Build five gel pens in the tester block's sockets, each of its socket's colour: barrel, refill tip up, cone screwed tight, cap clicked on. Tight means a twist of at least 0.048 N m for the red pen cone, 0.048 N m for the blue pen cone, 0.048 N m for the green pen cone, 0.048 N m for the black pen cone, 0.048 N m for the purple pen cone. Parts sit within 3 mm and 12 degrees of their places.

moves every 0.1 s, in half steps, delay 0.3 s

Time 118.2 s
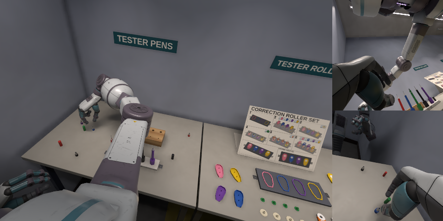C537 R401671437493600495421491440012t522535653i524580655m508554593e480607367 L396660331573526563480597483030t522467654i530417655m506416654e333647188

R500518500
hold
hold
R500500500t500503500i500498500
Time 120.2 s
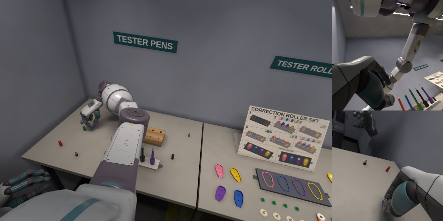C537 R403675436494600495419492441000t521545653i524571655m508554585e484608367 L396660331573526563480597483030t522467654i530417655m506416654e333647188

R577446434498526502500m500500496e656490459
R575446434497530504500e649486449
R577446434497534504500m500501498e643482440
R577448434498536502500e634478434
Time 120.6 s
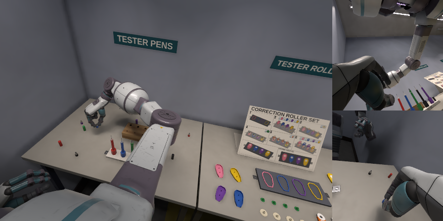C537 R417663424493600497412493454000t521545653i524571655m508554581e517605361 L396660331573526563480597483030t522467654i530417655m506416654e333647188

R577446436498536502500e625472428
R577446436498536502500e616470422
R577446434498532502500e607468420
R577446436498526502500e597464418
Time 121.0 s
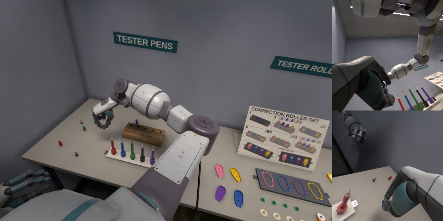C537 R434652410492600499403492478000t521545653i524571655m509555579e546600347 L396660331573526563480597483030t522467654i530417655m506416654e333647189

R574450440498522502500
R567454444498516502500
R552478456498510500500
R535500470498506500500
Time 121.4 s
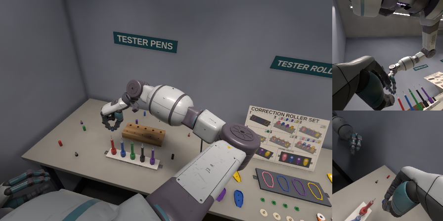C537 R450640396491600501400491500000t521545653i524571655m509555579e568592330 L396659331573526563480597483030t522467654i530417655m506416654e333647189

R517520485
R507532497e504508493
R502524500
hold
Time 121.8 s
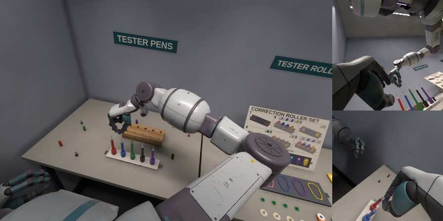C537 R459638388491600501401491505000t521545653i524571655m509555579e576592320 L396660331573526563480597483030t522467654i530417655m506416654e333647188

hold
hold
R500510502501500496500
R502522502504500493500
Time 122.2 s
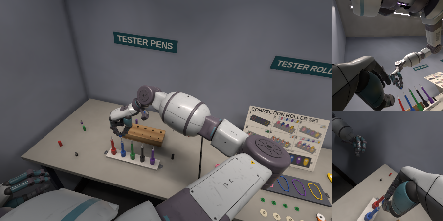C537 R459641388491600500401491505000t521545653i524571655m509555579e576592319 L396660331573526563480597483030t522467654i530417655m506416654e333647188

R500526500
R500524498
R500524498
R500522500
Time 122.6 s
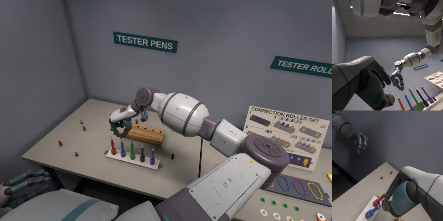C537 R459645389494600502400494505000t521545653i524571655m509555579e575593320 L396660331573526563480597483030t522467654i530417655m506416654e333647188

R500514500
hold
R500500500
hold
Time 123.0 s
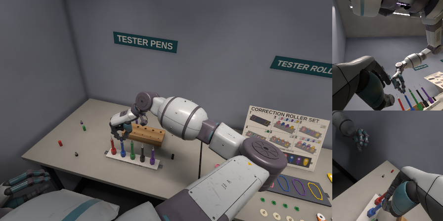C537 R459650388494600501400494505000t521545653i524571655m509555579e575595320 L396660331573526563480597483030t522467654i530417655m506416654e333647188

hold
R500502500
hold
R500504500
R500506500
R500510500
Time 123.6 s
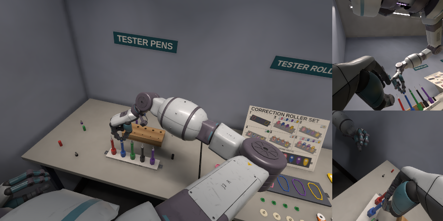C537 R459650388494600502400494505000t521545653i524571655m509555579e575595320 L396660331573526563480597483030t522467654i530417655m506416654e333647188

R500512500
R500508500t502506498m500501500
hold
R500502500
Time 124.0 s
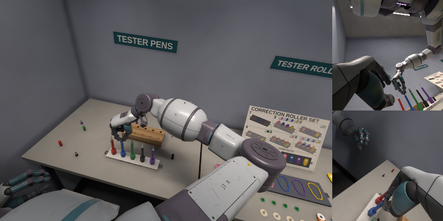C537 R459652389494600502400494505000t521545653i524571655m509555579e575596319 L396660331573526563480597483030t522467654i530417655m506416654e333647188

hold
R500502500500504500500
R500502500500522500500e511488488
R502502500500542500500
R502500498500554500500
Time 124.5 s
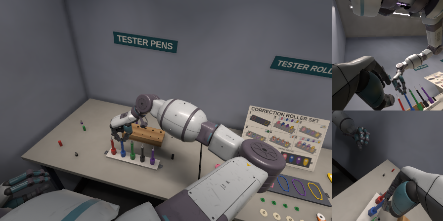C537 R459652389494600502400494506000t522545653i524571655m509556579e575596319 L396660331573526563480597483030t522467654i530417655m506416654e333647188

R502502498500560500500
R500502498502564500500e515506475
R500502498502564500500
R500502498502566500500
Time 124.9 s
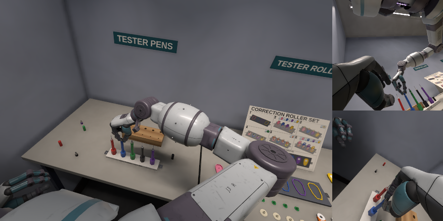C537 R460652388496600503409495542000t522545653i525571655m509556579e579593314 L396660331573526563480597483030t522467654i530417655m506416654e333647188

R500500498502566500500
R498500498502572500500
R498500500500580498500e470534537
R498500500500588498500
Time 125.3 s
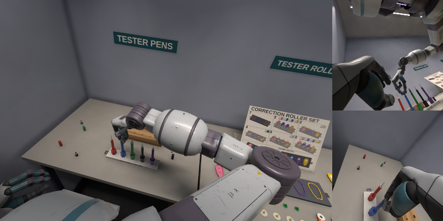C537 R460652388497600504440495580000t522545653i525571655m509556579e579597312 L396660331573526563480597483030t522467654i530417655m506416654e333647188

R496502499500596498500e433538576
R496500499502592498500
R496500499501574496500
R498500500501552496500e444520554
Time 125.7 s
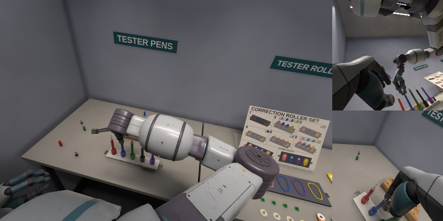C537 R460652388500600504500496600000t522545653i525571655m509556579e570605323 L396660331573526563480597483030t522467654i530417655m506416654e333647188

R500500500501526496500
hold
hold
hold
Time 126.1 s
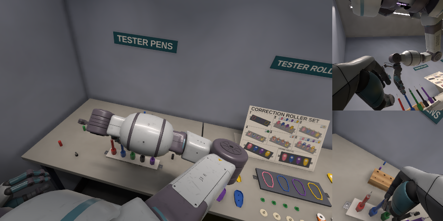C537 R460652388502600505539495592000t522545653i525571655m509556579e560610333 L396660331573526563480597483030t522467654i530417655m506416654e333647188

Rt501504499i500496499
Rt500501500i500499500
Rt500499500i500501500
hold
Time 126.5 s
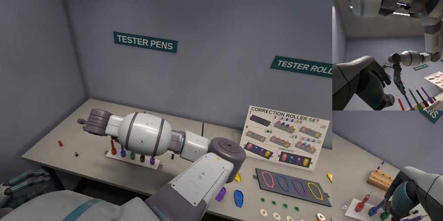C537 R460652388503600505539495592000t522545653i524571655m509556579e559610333 L396660331573526563480597483030t522467654i530417655m506416654e333647188

Rt500499500i500501500
R500496500t500499500i500501500
R498476500t500495500i499504500
R495454503500496500500t500493500i499508500m500501504
R481442514500488500500m500498508
R461446529500480500500m500496507e482464529
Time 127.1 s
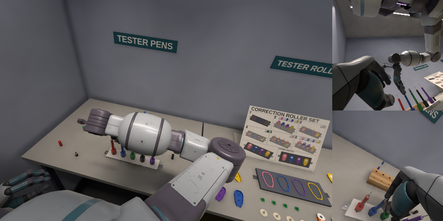C537 R460651388503600504539495592001t521542653i524573655m509556579e559610334 L396660331573526563480597483030t522467654i530417655m506416654e333647188

R437472546500470500500m500499507e468474536
R420500561500462500500m500500506e460490537
R410520567500452500500m500502504e463502531
R410522569502442502500m500500503e468502524
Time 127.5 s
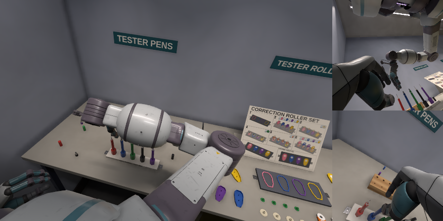C537 R454640392503600505528494596010t521536653i523580655m509553587e555603340 L396659331573526563480597483030t522467654i530417655m506416654e333647188

R410526567503432505500m500500502e476504517
R410524567503424505500e476502516
R410524567503416505500e472500519
R410524567503414505500e461482529
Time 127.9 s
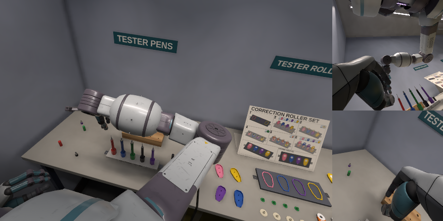C537 R434644407502600505489495599011t521536653i523580655m509554592e546603347 L396660331573526563480597483030t522467654i530417655m506416654e333647188

R419524563501424506500e452478535
R429518559501434506500e442488535
R429520557501438504500
R424522560501440504500
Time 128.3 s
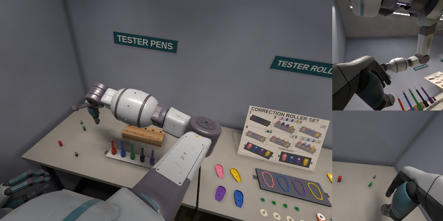C537 R414649421497600505434494575011t521536653i523580655m509554593e537598354 L396660331573526563480597483030t522467654i530417655m506416654e333647188

R418526563501444504500
R411526565501452504500
R411526565500458502500e352514535
R421528557500466500500e359490528
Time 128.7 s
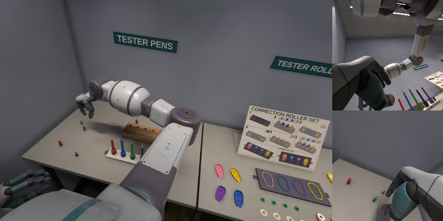C537 R398653434493600503408493537011t521536653i523580655m509554593e516602362 L396660331573526563480597483030t522467654i530417655m506416654e333647188

R440528545502476500500e384484517
R468536526504488499500e428498503
R490538510504496499500e468512497
R502524502
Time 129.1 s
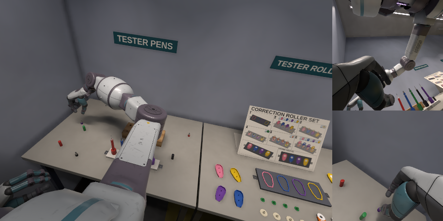C537 R379658447491600499401491509011t521536653i523580655m509554593e485603368 L396660331573526563480597483030t522467654i530417655m506416654e333647188

hold
hold
R498500500500500500500
hold
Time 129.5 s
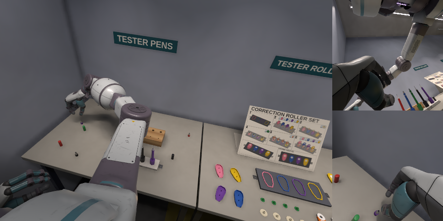C537 R377664449491600500401491505011t521536653i523580655m509554593e481604368 L396660331573526563480597483030t522467654i530417655m506416654e333647188

hold
R505520505
R506544509
R505568507
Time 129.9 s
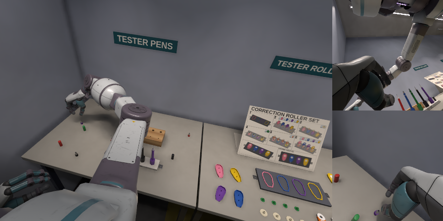C537 R377664449491600500401491505011t521536653i523580655m509554593e481604368 L396660331573526563480597483030t522467654i530417655m506416654e333647188

R501574504
R500562500e481526492
R500540500e489512496
R502518500e496506499
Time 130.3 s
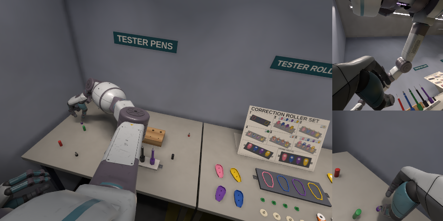C537 R378675451491600500401491505011t521536653i523580655m509554593e476612366 L396660331573526563480597483030t522467654i530417655m506416654e333647188

hold
hold
hold
Ri500498500
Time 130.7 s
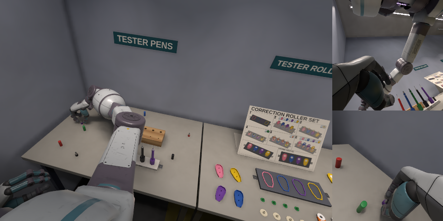C537 R378683451491600500401491505011t521536653i523580655m509554593e475614365 L396660331573526563480597483030t522467654i530417655m506416654e333647188

Rt500503501i500495500
Ri500495500
Rt500504500i501495500
Rt500506500i501495500
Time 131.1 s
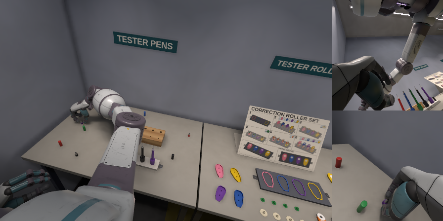C537 R378683451491600500401491505010t521536653i523579655m509554593e475613365 L396660331573526563480597483030t522467654i530417655m506416654e333647188

Ri501495500
Rt500505500i500495500
Rt500505500i500495500
Rt500503499i500497499m500500499
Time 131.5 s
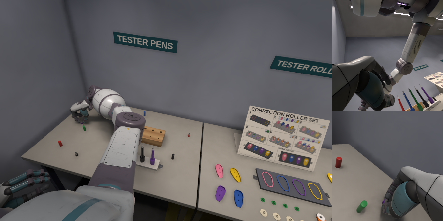C537 R378683451491600500401491505000t522542654i524572655m509554593e475613365 L396660331573526563480597483030t522467654i530417655m506416654e333647188

Rt500506497i501494497m500500497
R500498500t500507497i501493497m500499496
R502478498t500508498i501492498m500500496
R509456496t501508498i501493498m500500496
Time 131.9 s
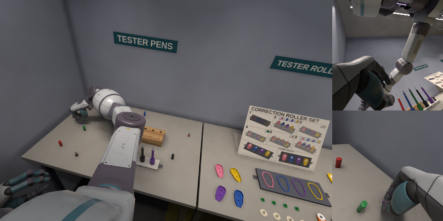C537 R378683451491600500401491505000t521544653i524570655m509554592e475613365 L396660331573526563480597483030t522467654i530417655m506416654e333647188

R530450484500498500500m500500496
R554456468m500500496
R581462456500496502500e620486492
R597464447498494502500m500500496e630486484
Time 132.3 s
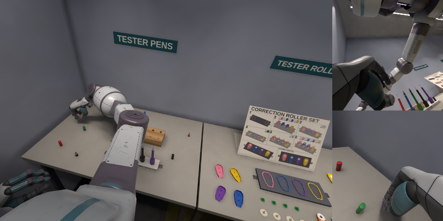C537 R380675449491600501400491504000t521544653i524570655m509554586e482611366 L396660331573526563480597483030t522467654i530417655m506416654e333647188

R602466442498494500500e626490475
R600468441498492500500m500500496e619492470
R600466443498492502500e609488466
R600470441496490501500m500501498e602490460
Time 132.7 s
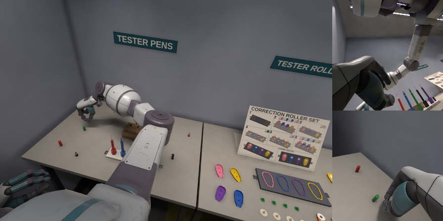C537 R400667438491600501400491501000t521544653i524570655m509554582e509608363 L396660331573526563480597483030t522467654i530417655m506416654e333647188

R600466443498490500500e597488457
R600468441498488500500e591488454
R600466441496488499500e588488451
R602466444496488499500e582486448
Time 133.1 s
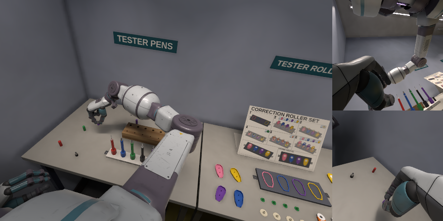C537 R421660425491600501401491495000t521544653i524570655m509555579e533605354 L396660331573526563480597483030t522467654i530417655m506416654e333647188

R602470444496486499500e579488445
R600466443498486502500e575484442
R600470441498488500500e574484440
R602466442498490500500e570482437
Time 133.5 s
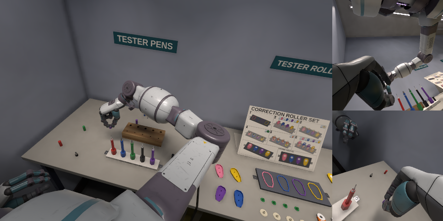C537 R443652412491600500401491486000t521544653i524570655m509555579e552602342 L396659331573526563480597483030t522467654i530417655m506416654e333647188

R600466441496490499500e565484434
R600466443496490499500e561480431
R600468443496492499500e560480429
R602468444498492500500e556480426
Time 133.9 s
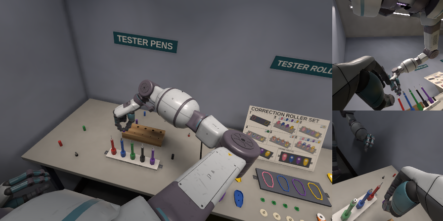C537 R465645399491600499403491478000t521544653i524570655m509555579e568599328 L396659331573526563480597483030t522467654i530417655m506416654e333647189

R600466443498494500500e553480423
R595468446498494500500e546480426
R577484455e535488438
R556502469498496500500e524492454
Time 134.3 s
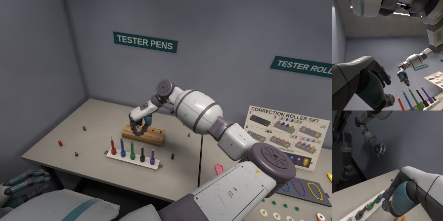C537 R486638387491600499404491473000t521544653i524570655m509555579e581594311 L396659331573526563480597483030t522467654i530417655m506416654e333647189

R530524484e512506474
R511536496e502512492
R502528500
hold
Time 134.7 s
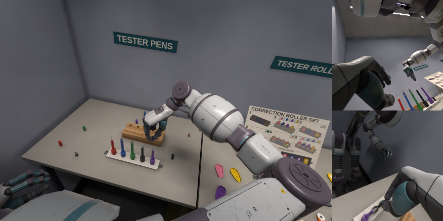C537 R499638379491600498405491471000t521544653i524570655m509555579e587593300 L396659331573526563480597483030t522467654i530417655m506416654e333647188

hold
hold
R499510496501500496500
R499522496503500495500
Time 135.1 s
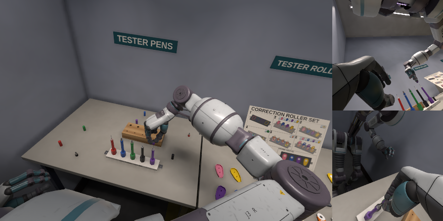C537 R499641379491600497405491470000t521544653i524570655m509555579e587594300 L396660331573526563480597483030t522467654i530417655m506416654e333647188

R499526496
R500524498
R500524500
R500522500
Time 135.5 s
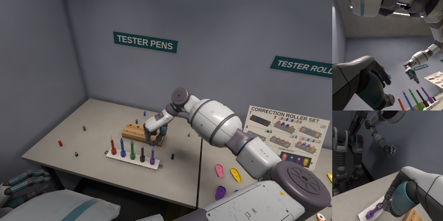C537 R499645378494600499405494470000t521544653i524570655m509555579e587595299 L396660331573526563480597483030t522467654i530417655m506416654e333647188

R500514500
hold
hold
hold
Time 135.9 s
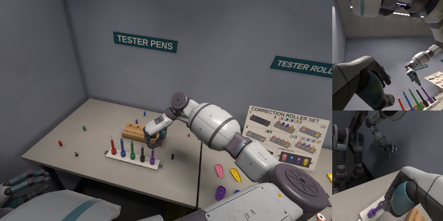C537 R499649378494600499405494470000t521544653i524570655m509555579e587597299 L396660331573526563480597483030t522467654i530417655m506416654e333647188

hold
R500502500
R500504500
R500504500t502507498m500501499
R500508500
R500512500
R500510500
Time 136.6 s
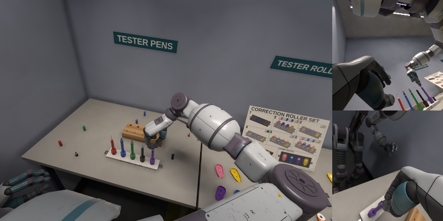C537 R499650378494600499405494470000t521544653i524570655m509555579e586597299 L396660331573526563480597483030t522467654i530417655m506416654e333647188

hold
hold
R500502500500522500500
R500502500500546500500e522486453
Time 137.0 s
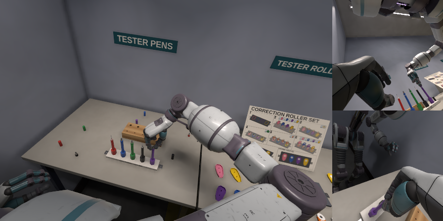C537 R499652378494600499405494470000t522544653i524570655m509556578e586598299 L396660331573526563480597483030t522467654i530417655m506416654e333647188

R502502498500570498500
R502502498502586498500
R502500498502584500500
R500500498502576502500e519478437
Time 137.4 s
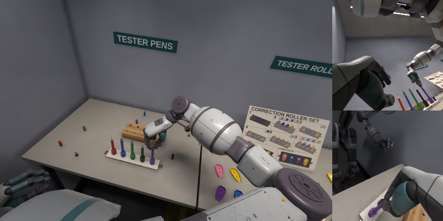C537 R499652379494600500400494493000t522544653i524570655m509556578e590596291 L396660331573526563480597483030t522467654i530417655m506416654e333647188

R500502500502570502500
R500502500504566501500
R500502498502564498500e507508469
R500500498502564500500e499534477
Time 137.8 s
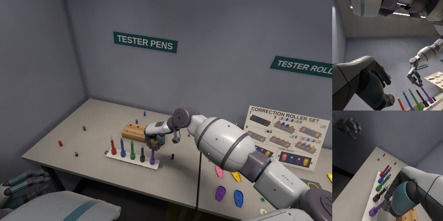C537 R499652379496600502414495551000t522544653i524570655m509556578e594592277 L396659331573526563480597483030t522467654i530417655m506416654e333647188

R498502500502568500500e492558488
R500502500502574498500
R500500500502574498500
R500500502502566498500
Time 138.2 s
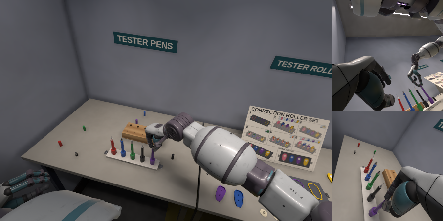C537 R499652378497600504448495585000t522544653i524570655m509556578e594598273 L396659331573526563480597483030t522467654i530417655m506416654e333647188

R500500502502554498500
R500500500500532498500
R500500500500512498500
hold
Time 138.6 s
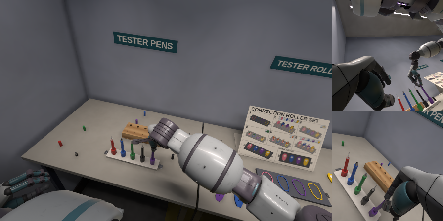C537 R499652378500600506496494600000t521544653i524570655m509556578e592605279 L396660331573526563480597483030t522467654i530417655m506416654e333647188

hold
Rt501506499i501495499
Rt500502500i500498500
Rt500499500i500500499
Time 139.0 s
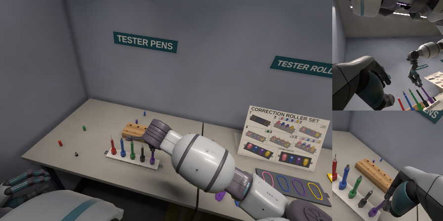C537 R499652378501600506505494600000t521544653i524570655m509556578e591606280 L396659331573526563480597483030t522467654i530417655m506416654e333647188

Ri500501500
hold
R500498500t501499500i500501500
R502480502t500497500i499503500
R507462508500498500500t501493499i499509499m500498503
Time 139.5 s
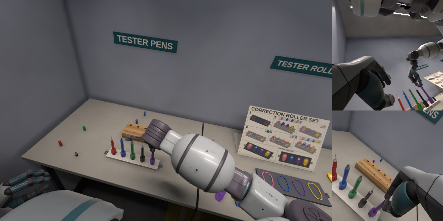C537 R499652378501600506505494600001t521542653i524571655m509556578e591606280 L396660331573526563480597483030t522467654i530417655m506416654e333647188

R522468523500494500500t500494500m500499505
R540488541500490500500i499506500m500499510
R561506562500482500500
R576516575500474502500m500500504
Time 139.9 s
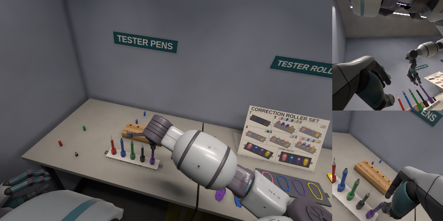C537 R501646381501600506503494600009t522537653i524578654m509554581e591604280 L396659331573526563480597483030t522467654i530417655m506416654e333647188

R581520580502466502500m500500503
R581520582502460500500m500500503
R577520579502458500500e502486511
R574520575504456503500m500500503e497484524
